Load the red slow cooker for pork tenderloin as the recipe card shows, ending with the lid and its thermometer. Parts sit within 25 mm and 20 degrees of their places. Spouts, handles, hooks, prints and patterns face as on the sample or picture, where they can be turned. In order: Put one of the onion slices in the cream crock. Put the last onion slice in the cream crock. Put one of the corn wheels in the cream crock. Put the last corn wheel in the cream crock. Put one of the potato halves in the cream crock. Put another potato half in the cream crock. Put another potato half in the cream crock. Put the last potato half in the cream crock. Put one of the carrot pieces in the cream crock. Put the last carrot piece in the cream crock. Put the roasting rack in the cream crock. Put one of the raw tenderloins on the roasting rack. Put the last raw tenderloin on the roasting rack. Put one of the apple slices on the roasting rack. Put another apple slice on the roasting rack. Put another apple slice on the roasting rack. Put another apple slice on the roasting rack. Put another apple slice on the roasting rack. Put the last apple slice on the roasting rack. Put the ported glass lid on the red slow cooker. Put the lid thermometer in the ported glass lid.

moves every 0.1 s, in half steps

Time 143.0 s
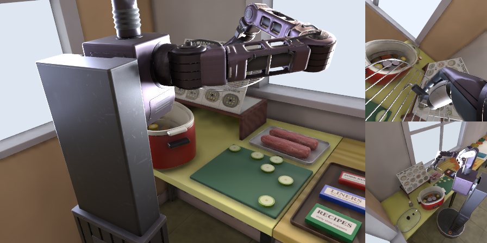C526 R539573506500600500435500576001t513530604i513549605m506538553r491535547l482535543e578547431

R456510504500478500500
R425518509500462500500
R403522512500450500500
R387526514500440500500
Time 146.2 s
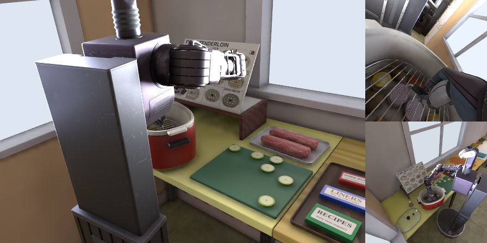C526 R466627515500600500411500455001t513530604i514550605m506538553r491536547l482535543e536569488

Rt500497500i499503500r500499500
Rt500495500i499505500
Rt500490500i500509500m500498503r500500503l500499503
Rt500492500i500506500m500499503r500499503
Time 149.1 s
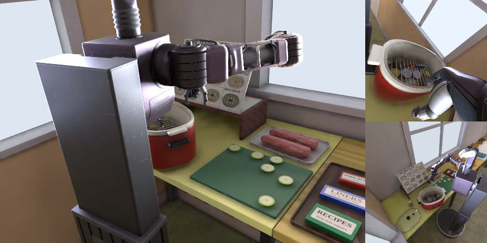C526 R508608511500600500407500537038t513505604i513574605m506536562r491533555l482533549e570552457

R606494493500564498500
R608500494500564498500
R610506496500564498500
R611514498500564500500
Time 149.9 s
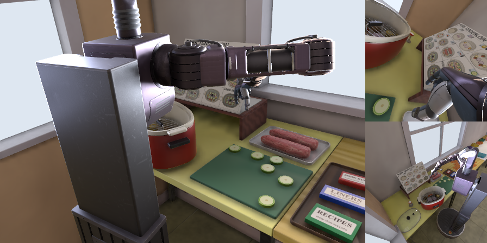C526 R552614510500600500468500595038t513504604i513574605m506536562r491533555l482533549e578551429

R606534497500564500500
R606536497500566498500
R604536497500566498500
R604538497500566498500
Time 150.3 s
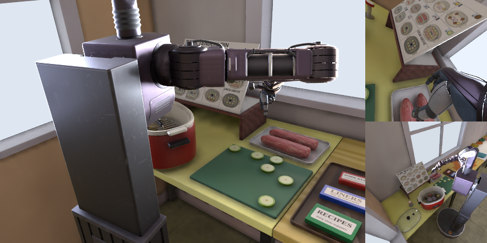C526 R573621509499600499512501599038t513504604i513574605m506536562r491533555l482533549e578554424

R602540495500564498500
R600542495500564498500
R598546496500564498500
R592552496502560498500e496526531
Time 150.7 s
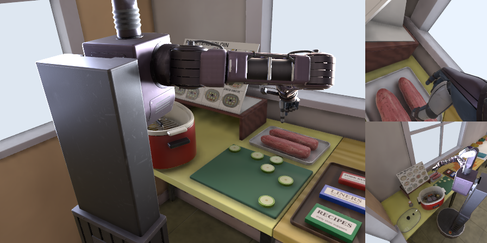C526 R593630508499600499552501585038t513504604i513574605m506536562r491533555l482533549e578559426

R580558496500554498500e492530535
R554550499500536498500e492528531
R528540498500520498500
R508526501500508498500
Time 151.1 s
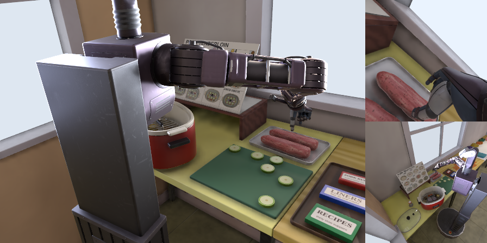C526 R604639508500600500570500572038t513504604i513574605m506536562r491533555l482533549e577564431

R500514500500504498500
hold
hold
R498498500
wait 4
R496496500
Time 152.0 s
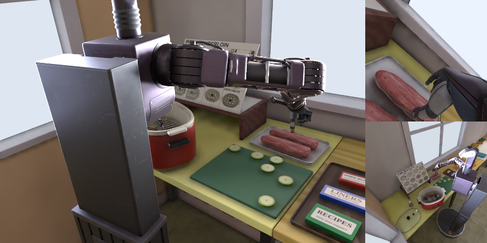C526 R604641508500600500571500571038t513504604i513574605m506536562r491533555l482533549e576565432

hold
hold
hold
R496520499
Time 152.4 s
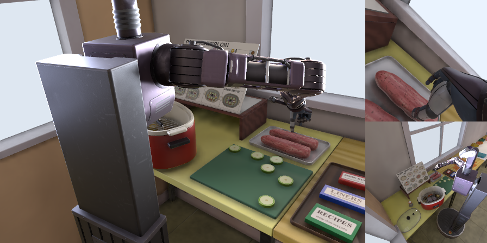C526 R604640508500600500571500571038t513504604i513574605m506536562r491533555l482533549e576565432

R494540499
R494554499
R496550500
R496544500
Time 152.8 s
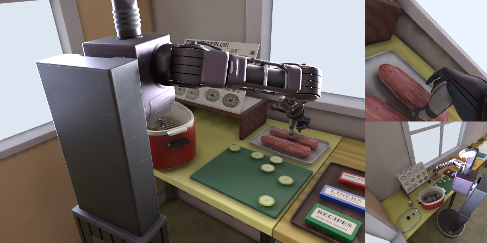C526 R603649508500600500570500571038t513504604i513574605m506536562r491533555l482533549e575570435

R496536500
R496520500
hold
hold
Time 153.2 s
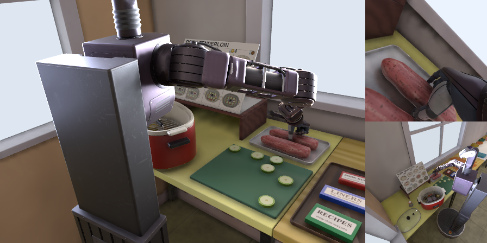C526 R603654508500600500570500571038t513504604i513574605m506536562r491533555l482533549e573573436

Rt500507500i500493500
Rt500513500i500487500
Rt500513500i500487500
Rt500503500i500497500
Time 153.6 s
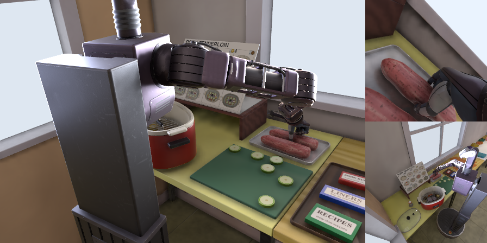C526 R603654508500600500570500571027t513512605i513566605m506536562r491533555l482533549e573573436

Rt500507499i500494499m500500498r500501498l501500499
Rt500509499i501491499m500500497r500500497l501500498
hold
Rt500509499i501491499m500500497r500500498l500500498
Rt500510499i500491499m500500497r500500498l500500498
Rr500500498
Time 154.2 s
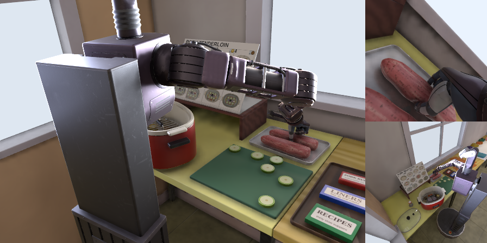C526 R603654508500600500571500571022t513515604i513563605m506536558r492534552l482533547e573573436

Rm500500497r500500498l500501498
Rt500510498i501491498r500500498
R498490498i501490498m500500498r500500498l500501498
R498474498500498500500m500501498r500501498
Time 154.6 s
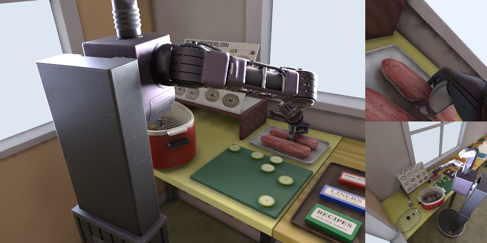C526 R603653508500600499570500571020t513517604i513562605m506536554r492533549l482534544e573573436

R496458500l500501498
R490446501502496500500r500501499e512468482
R484440500500492500500r500501499e514462480
R478436501500488500500e513460478
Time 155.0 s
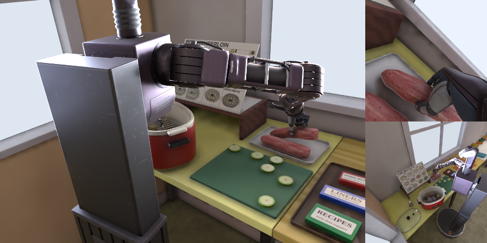C526 R602644508500600500568500574020t513517604i512562605m506537553r492535548l482535543e575568433

R466428500500480500500r500501499
R448418501500470500500
R428416503500458500500r500501499
R408422504500446502500
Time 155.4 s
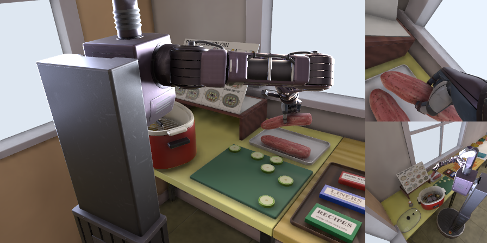C526 R591629508501600500550500587020t513517604i512562605m506537553r492536547l482535543e578560427

R396432503500438502500
R390440504500436500500
R388446504500434500500e503468492
R385450502498434502500e502468502
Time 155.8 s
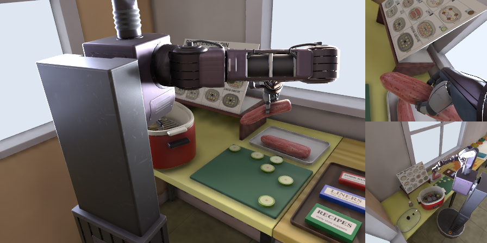C526 R571618509501600500509500600020t513517604i512562605m506537553r492536547l482535543e578554423

R383452503498434502500e501474510
R381454503500436502500e501478520
R383456501500436502500
R383454501500436500500
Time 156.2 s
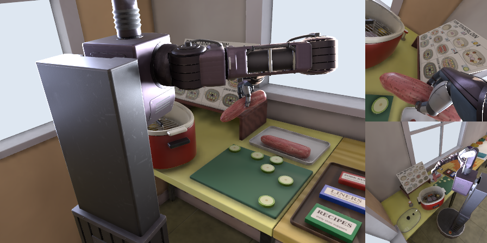C526 R549610509500600500466500594020t513517604i512562605m506537553r492536547l482535543e579549426

R383456501500436500500
R381456501500436502500
R381462499498438502500
R381464499498438500500e483484575
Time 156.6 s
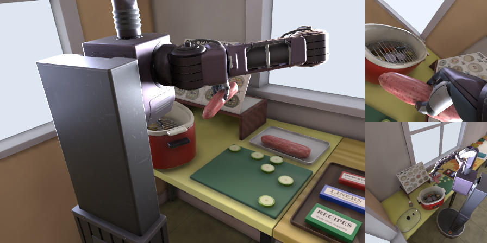C526 R526602509500600500430500572020t513517604i512562605m506537553r492536547l482535543e577547436

R381470499500438500500e476486584
R379474501500438502500e471492588
R379484501500438502500e465500591
R377490501500438500500e452504601
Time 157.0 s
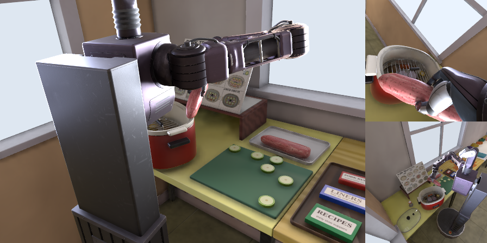C526 R503598509500600500407500536020t513517604i512562605m506537553r492536547l482535543e572545454

R377496501500440500500e441510604
R379504501500440500500e432516601
R381512501500442502500e422524599
R379522503500442502500e411528596
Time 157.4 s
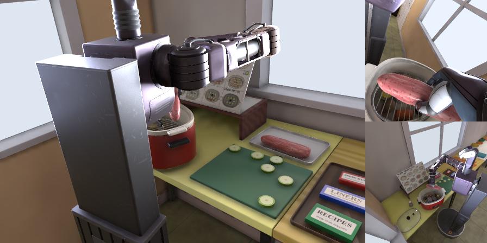C526 R480600510500600500400500496020t513517604i512562605m506537553r492536547l482535543e559547474

R381530503500444500500
R387542502500446500500
R400552503500454500500
R417566500500462500500
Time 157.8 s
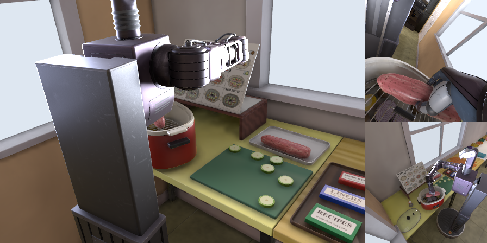C526 R459609511500600499407500463020t513517604i512562605m506537553r492536547l482535543e539556489

R443566499500474500500e436576518
R471552498500486502500e464574501
R490532499e483554494
R498516498502500500500
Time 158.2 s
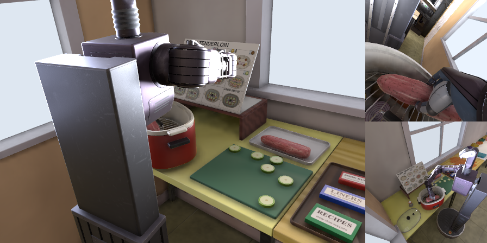C526 R453619511500600499411499454020t513517604i512562605m506537553r492536547l482535543e530569491

R498506498
hold
hold
hold
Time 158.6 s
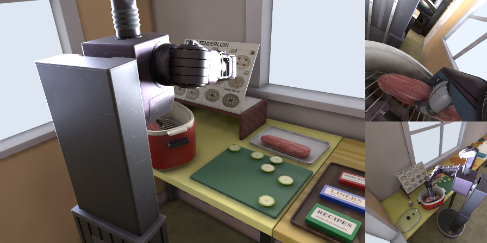C526 R453620511500600500411500454020t513517604i512562605m506537553r492536547l482535543e529570491

hold
hold
R500496498
R502498498
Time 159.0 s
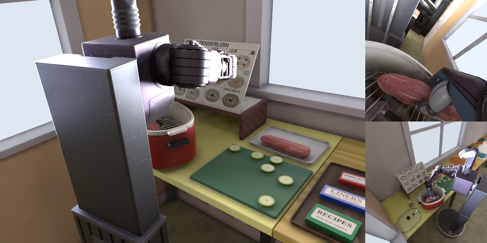C526 R453619511500600500411500454020t513517604i512562605m506537553r492536547l482535543e529570491

hold
R500498498
hold
hold
hold
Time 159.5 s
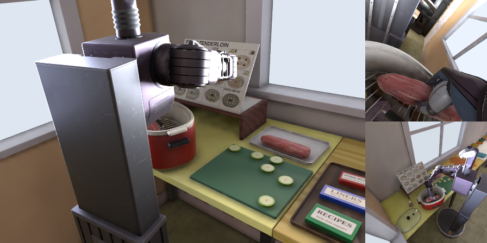C526 R454620510500600500411500454020t513517604i512562605m506537553r492536547l482535543e530570491

hold
hold
hold
R498500498
R498512498500506500500e501520494
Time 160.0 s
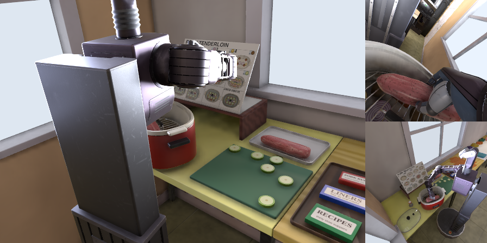C526 R454620511500600500411500455020t513517604i512562605m506537553r492536547l482535543e530570491

R498526498500512500500e502538486
R498540498500514500500
R500546498500512500500
R498542498
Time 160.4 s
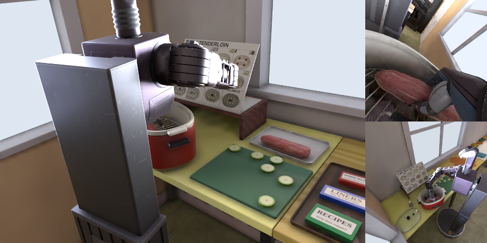C526 R454628510500600499407500462020t513517604i512562605m506537553r492536547l482535543e530577488

R498532498
R498524498
R500520498e497520492
R500512498t500504500i501496500m500500502r500499501l500500501
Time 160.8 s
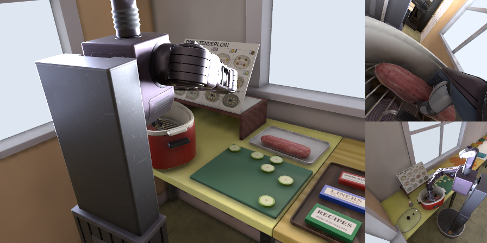C526 R454633510500600499407499462020t513517604i512562605m506537553r492536547l482535543e529581487

Rt500496500i500504500m500500505r500499503l501498505
Rt500490500i500510500m500501506r500498507l500499505
Rt500490500i500509500m500500505r500499505l501498505
Rt501493500i501506500m500500504l500499503
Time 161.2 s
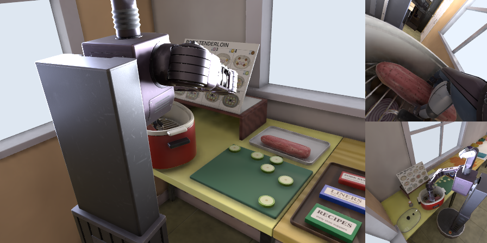C526 R454633510500600500407500462035t512507604i512572605m506538560r492534553l482533548e529581486

R498500498i500503500m500499503r500500502l500499502
Rt501500500i500500499
Rt500501500i500499500r500500502
R498500500
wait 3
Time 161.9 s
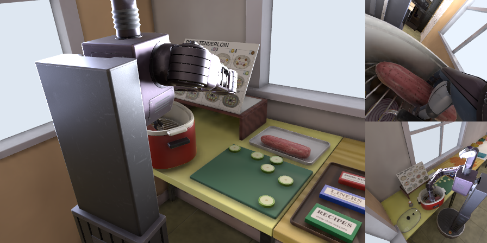C526 R454633510500600500407500463036t513506604i513573605m506537562r492534555l482533550e529582486

R500480498500502500500
R504460498502504500500
R514444498502508500500
R528436497500516498500
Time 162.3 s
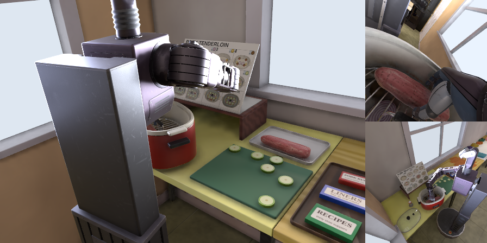C526 R455627510500600500406500465036t513506604i513573605m506537562r492534555l482533550e532578487

R551432492498530498500
R575434487500542500500
R597444484500554500500
R609458482500562500500t500498500i500502500
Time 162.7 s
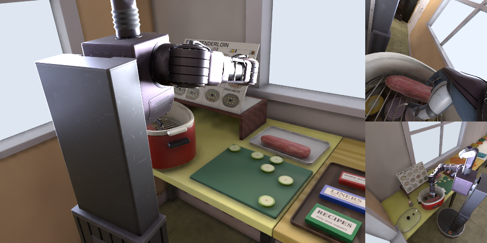C526 R468614508500600500400500490036t513506604i513573605m506537562r492534555l482533550e548571480

R615470484500566500500e605470404
R615482484500566500500
R615490484498566500500
R617496483498566500500
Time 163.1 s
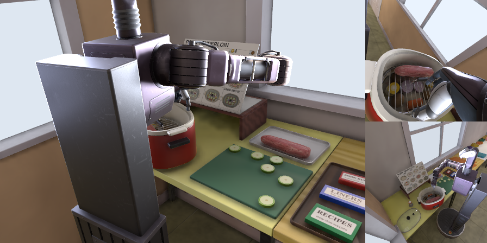C526 R491610505500600500406500535039t513504604i513575605m506537562r492534555l482533550e567567459

R617502485500566500500
R617508485500566498500
R615510487500566498500
R617512487500568498500
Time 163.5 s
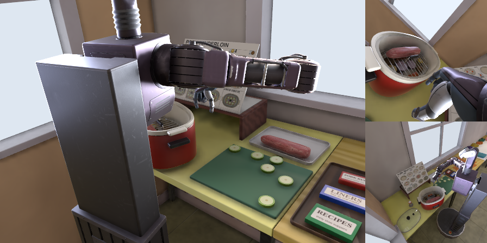C526 R515611502500600500431500573039t513504604i513575605m506537562r492534555l482533550e575565437

R617516485500566500500
R619518487500568500500
R617520487500566498500
R619522487500568498500e500484436
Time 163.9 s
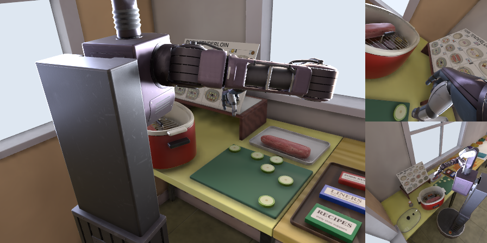C526 R539614500500600500470500595039t513504604i513575605m506537562r492534555l482533550e577564419

R617524487500566500500
R618526489500566500500
R616530489500566498500
R614536490500568498500
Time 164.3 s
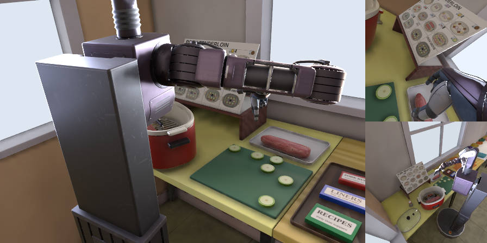C526 R562620497499600500515500599039t513504604i513575605m506537562r492534555l482533550e577562411

R608544490500566498500
R606554493500566498500
R596564496500562498500
R580570498500556500500
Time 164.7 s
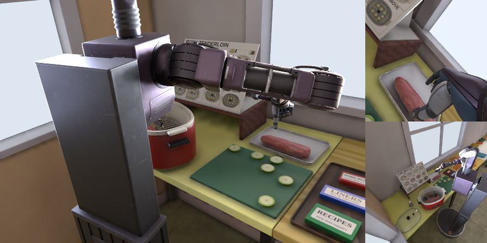C526 R583630495500600500556500583039t513504604i513575605m506537562r492534555l482533550e576567411

R554560499500538500500
R528546500500522498500
R508528501500510498500
R502516500
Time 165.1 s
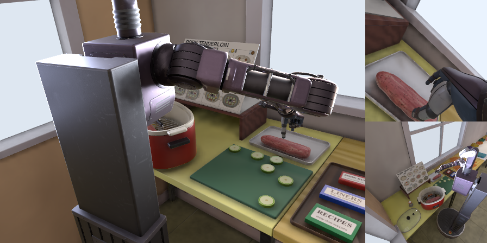C526 R591640495500600500571500571039t513504604i513575605m506537562r492534555l482533550e575572415

hold
hold
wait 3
R496500502
hold
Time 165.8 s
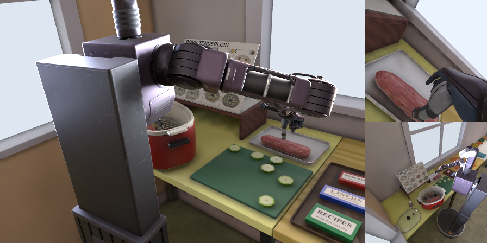C526 R592640495500600500571500571039t513504604i513575605m506537562r492534555l482533550e575572415

hold
R498498500
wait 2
R496520499
R494540499
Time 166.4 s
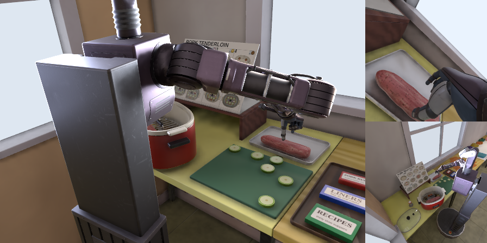C526 R591643495500600500571500571039t513504604i513575605m506537562r492534555l482533550e575573415

R494552499
R496550500e494520515
R496544500e496516515
R496536500
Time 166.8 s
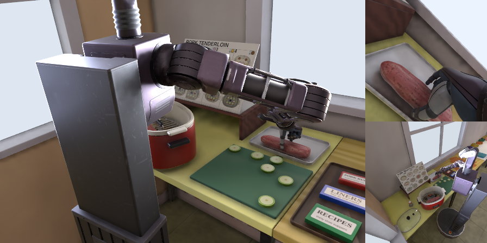C526 R591652495500600500571500571039t513504604i513575605m506537562r492534555l482533550e573577418

R498520500
hold
R498500500
Rt500506500i500494500
Rt500512500i500488500
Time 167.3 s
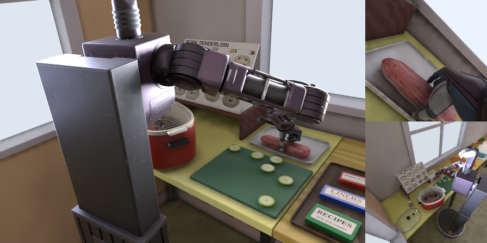C526 R591654495500600500571500571038t513505604i513573605m506537562r492534555l482533550e573578419

Rt500512500i500488500
Rt500502500i500496500
Rt500504499i500495499
Rt501509499i501491499m500500497r500500497l501500498
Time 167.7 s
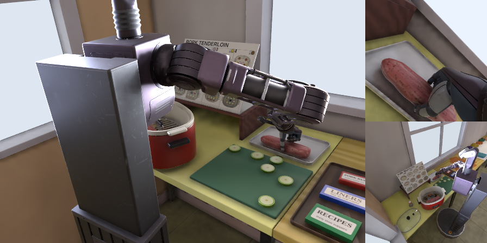C526 R591654495500600500571500571028t512511604i513566605m506537562r492534555l482533550e573578419

hold
Rt501510499i501491499
Rt500510499i500491499m500500497r500500498l501500498
Rr500500498
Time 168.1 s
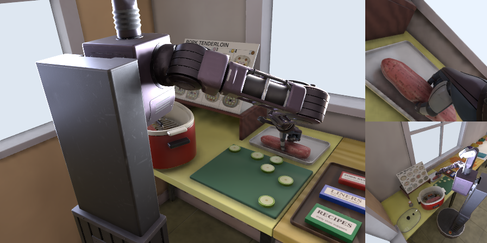C526 R591654495500600500571500571022t513515604i513563605m506537558r492534552l483533547e573578419

Ri501491499m500500497r500500498l500500498
Rt500510499i501490499m500500497r500500498l500500498
Ri501490498r500500498
R496490500m500500498r500500498l500501498
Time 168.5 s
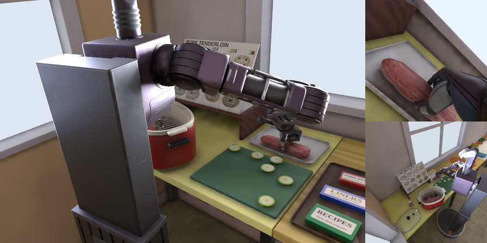C526 R591654495500600500571500571021t512516605i513561605m506537555r492534549l482533545e573578419

R494472501500498500500t501510498i501490498m500501498r499501498
R490456501500496500500
R484446502500492500500l500501499
R476442503500486500500r500501499
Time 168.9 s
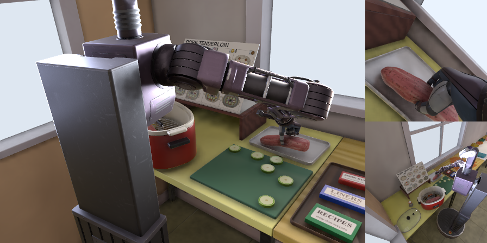C526 R589648496500600500569500572021t513516604i512561605m506538553r491535548l482534543e574575417

R468438504500478500500
R453430508500468500500r500501499l500501500
R433422510500456500500
R415416515500446500500r500501500
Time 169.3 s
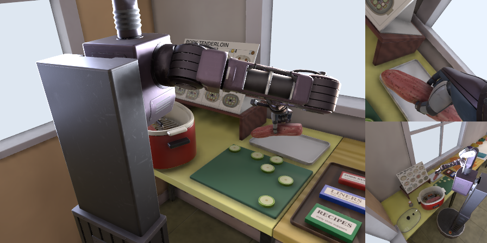C526 R579633497500600500549500587020t513516604i512561605m506538553r492536547l482535543e576569413

R405416516500438500500
R399422517500434500500
R397430517500432502500e507468511
R396434519500432502500
